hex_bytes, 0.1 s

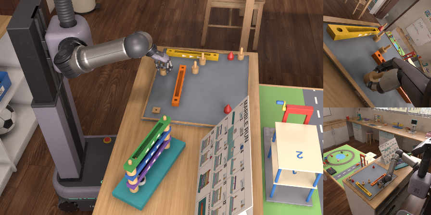R -30 1106 1344, 0 100 0, 100 0 -9, 25, tips 14 19 105, 17 58 106, 3 56 105, -9 34 56. Base. Camera 1961, -2 71 70, 100 3 0

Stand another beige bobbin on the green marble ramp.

800800800800800800DF9800800800800800800800800800800800800800800800
